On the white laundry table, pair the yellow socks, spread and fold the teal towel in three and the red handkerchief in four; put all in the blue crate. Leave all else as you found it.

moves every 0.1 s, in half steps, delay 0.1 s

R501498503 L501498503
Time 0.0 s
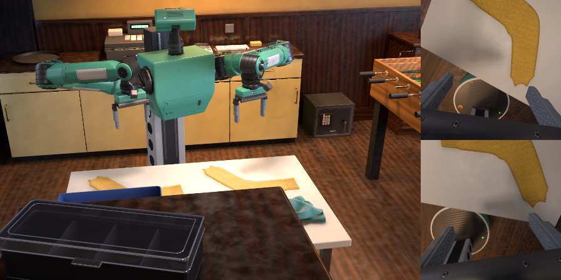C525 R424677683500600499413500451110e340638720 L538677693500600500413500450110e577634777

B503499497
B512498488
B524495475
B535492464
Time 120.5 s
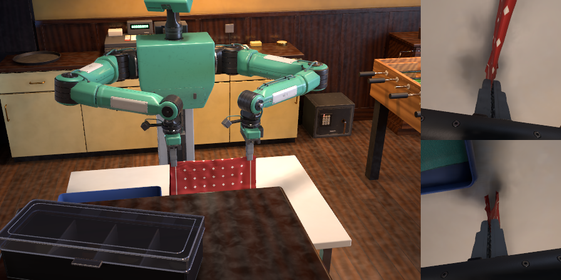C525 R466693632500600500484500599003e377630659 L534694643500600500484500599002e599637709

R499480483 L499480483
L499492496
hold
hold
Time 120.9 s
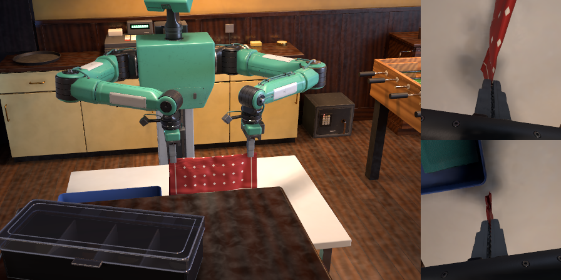C525 R466689629500600500484500599003e378629659 L535691640500600501484499599002e598636708

hold
hold
hold
hold
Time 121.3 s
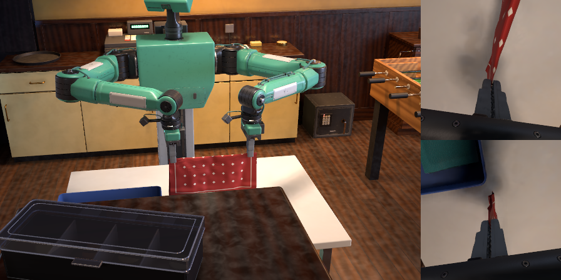C525 R466689629500600500484500599003e378629659 L535691640500600500484500599002e598636708

hold
hold
hold
hold
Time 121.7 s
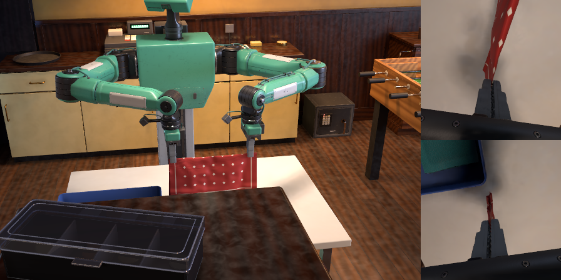C525 R466689629500600500485500599003e378629659 L535691640500600500484500599002e598636708

hold
hold
hold
hold
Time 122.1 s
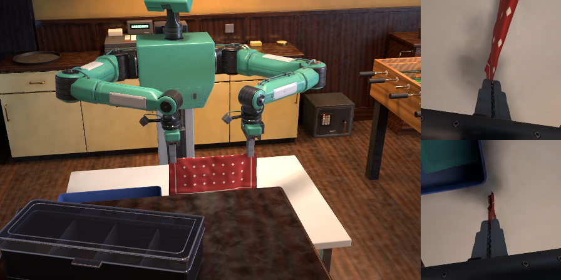C525 R466689629500600500485500599003e378629659 L535691640500600500484500599002e598636708

hold
hold
R496512520 L496512518
R494526538 L492526535
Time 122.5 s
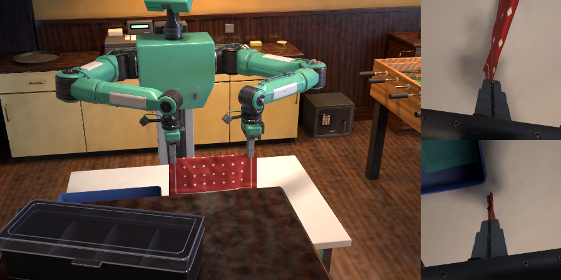C525 R466689629500600500485500599003e378629659 L535691640500600500484500599002e598636708

R488530561 L489530559
R487526576 L487526576e522506528
R484526587e479510506 L486526586e528508530
R484526587e484504505 L484524585e524512529
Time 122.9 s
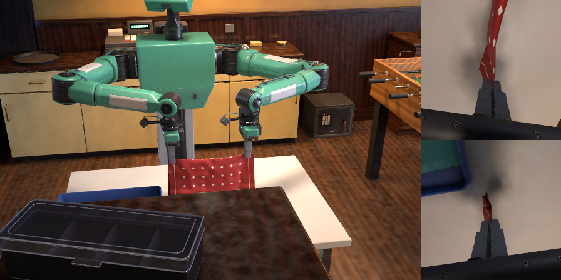C525 R464695640500600500485500599003e373632660 L533697651500600500484500599002e602639713

R485530584502502501500e484512503 L486530582
R486540580e487520502 L486540580
R488548574e494528500 L486548573
R487554570e494534500 L487556570
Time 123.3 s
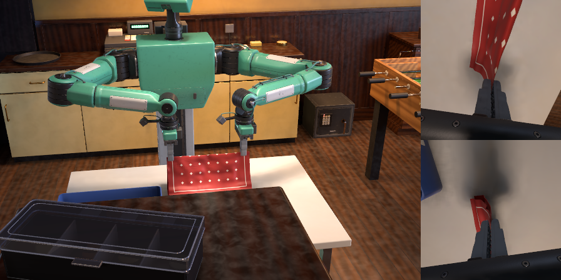C525 R462702657500600500485500599003e370634661 L530704668500600500484500599002e607641719

R486558567e498536499 L489560564
R487564563e500538500 L490566562e503520509
R491564560e504538499 L489562559e506536515
R489564558 L489562558e502544513
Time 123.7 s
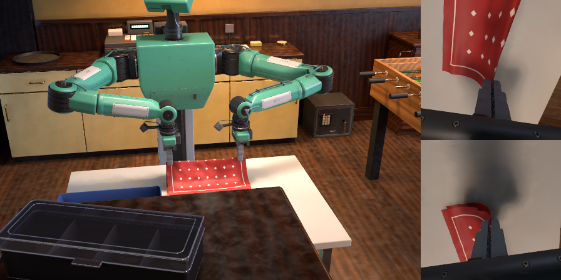C525 R459717672500600500485500599003e369643661 L527718683500600500484500599002e609648724

R490554556 L490556556
R491544552 L492546550
R491534546 L492534544
R492528537500500500510 L492526537500500500511
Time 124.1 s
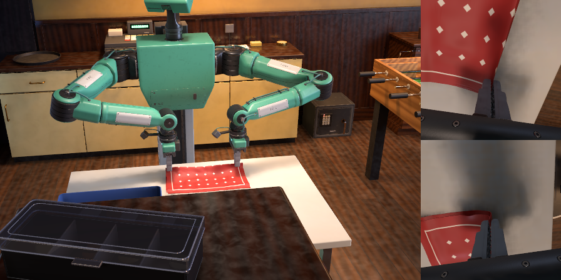C525 R458727682500600500485500599003e371649661 L526729693500600500484500599002e610654726

R494516525 L494514523
R498506512 L496506511
L498500506
R498498506500500500513 L497498508500500500513
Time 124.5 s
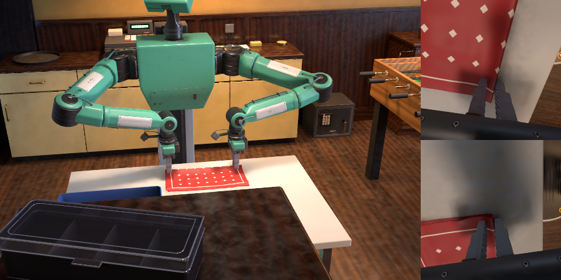C525 R457731688500600500485500599013e372652661 L525733698500600500484500599013e610657728

R496494520 L497494520
R493486534 L495488534
R494462530500498500500 L496460530
R506438515500494500500e506462494 L501436517
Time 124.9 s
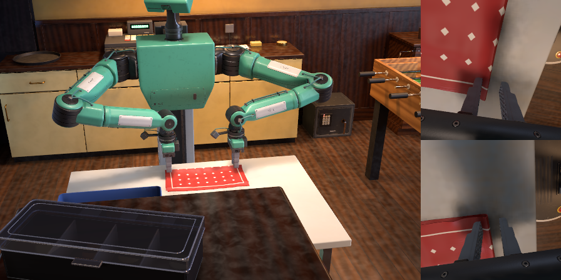C525 R456730691500600500485500599026e372652661 L524732702500600500484500599026e611657729

R540440499500476500500e541454484 L520432503
R577456492499454502505 L541444497
R601476487501440503500 L558460496
R608488485501436503506 L561470495
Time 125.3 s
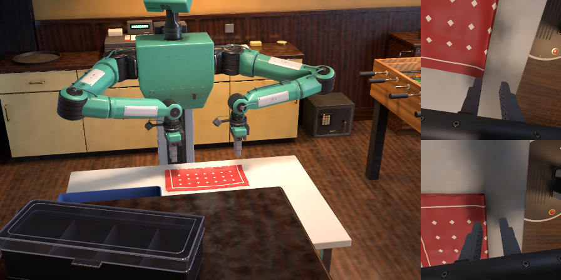C525 R467719691499600500463500593031e387644657 L530718703500600500484500599026e616648738

R606494485501434503500 L559474494
R606494485500434500500 L557474494
R606494485500434500500 L559474494
R606494485502434501504 L558474496
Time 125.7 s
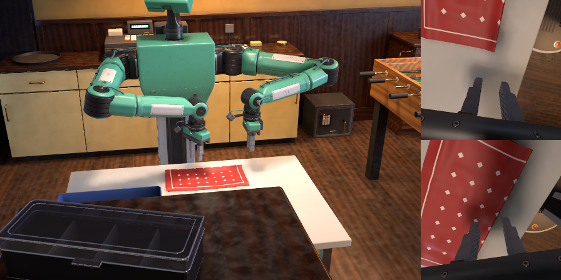C525 R487717688497600500428497569033e404643656 L542713701499600500484500599026e620645749

R607494483502434501500 L559474494
R609494483502434501503 L559474492499500497503
R606496485502434501500 L561472495
R602498485502436501500 L565470494501500498516
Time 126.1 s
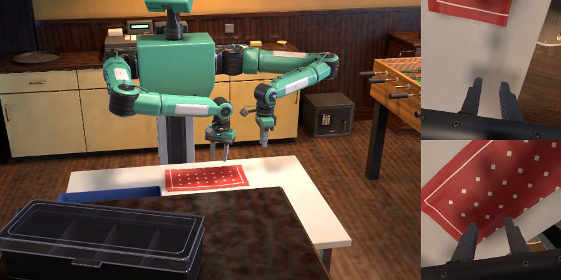C525 R510716685495600500404495529040e425643659 L554708700500600500484500599030e623643762

R585502486500446500500 L572464492
R564508490501460498500 L577460492500500500519
R537514496501476498500 L574458493
R518516497500488500500 L568460493500500500515
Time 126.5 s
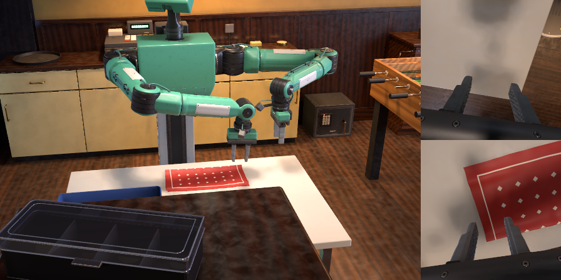C525 R529717682494600500401494490040e442645665 L570701698500600500484500599065e624641773

R503514499 L557466494
R497512501 L546472496499500497500
R497508501 L526484498
hold
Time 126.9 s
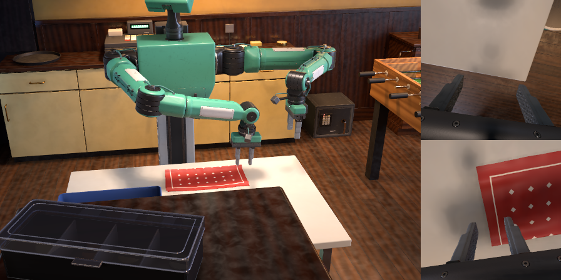C525 R532721681493600499401493485040e445647667 L583694697500600500484500599080e623640780

hold
hold
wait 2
R496496501
hold
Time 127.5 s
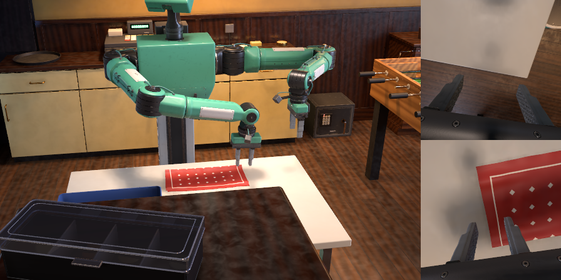C525 R532721681493600499401493485040e445647667 L584694697500600500484500599080e623640780

hold
hold
R499502502
R497522501
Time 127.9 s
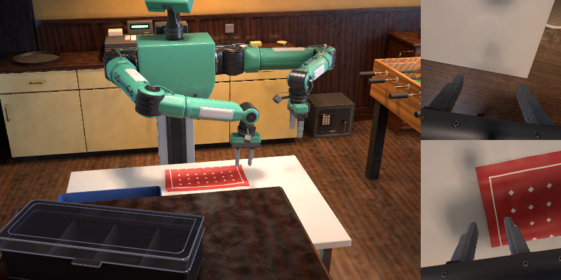C525 R531721681494600499401493485040e444647667 L584694697500600500484500599080e623640780

R496544499
R497550497500502500500 L497496501
R496546499500504500500
R498532499
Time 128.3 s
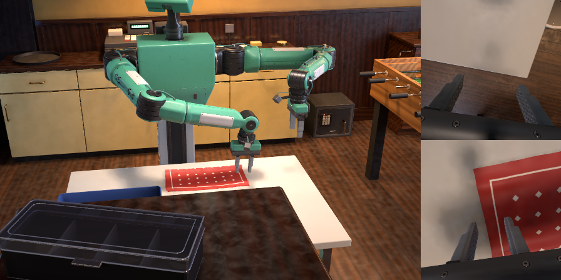C525 R531730681493600500401493486040e445652667 L584694697500600500484500599080e623640780

R497524501
R497512501
R497510501
R497508501500500500500
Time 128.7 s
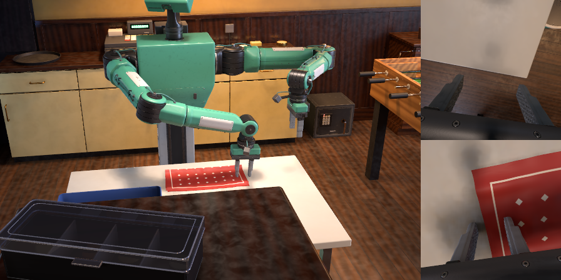C525 R531733680494600499401494487040e445654668 L584694697500600500484500599080e623640780

R496506501500500500491
R493504502
R487504500501500503490
R483504501
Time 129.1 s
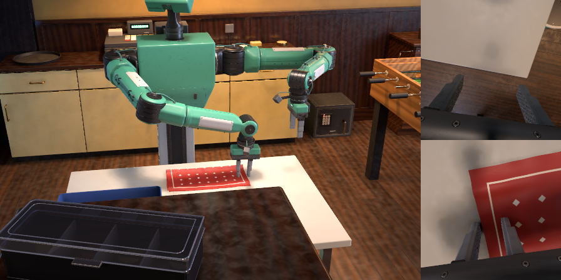C525 R531733680495600499401495486022e445654668 L584694697500600500484500599080e623640780

R483504501499500502490
R484502499 L497498501
R485504499500500500494
R485504499500502500494
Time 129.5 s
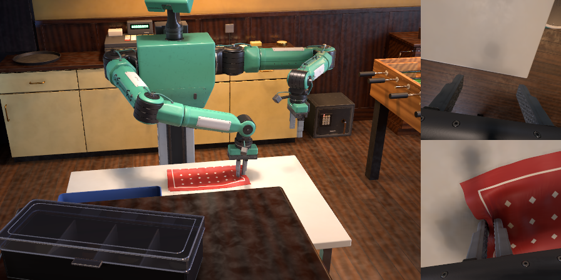C525 R528733680494600499401494486004e443654667 L584694697500600500484500599080e623640780

R485504499
R489504501
hold
hold
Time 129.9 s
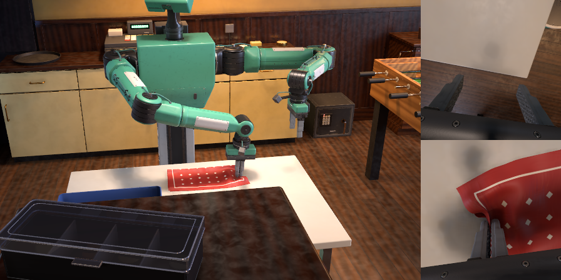C525 R527733680494600499401494487004e441653666 L584694697500600500484500599080e623640780

hold
R485480499501498498500
R473456497502498494500
R458432494503500492500
R443420494503502492500
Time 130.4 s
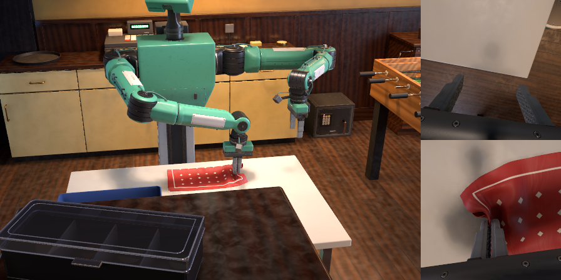C525 R524728679497600499401497486004e437651664 L584694696500600500484500599080e623640780

R429422491
R420436488501500498500
R410448485
R404460485
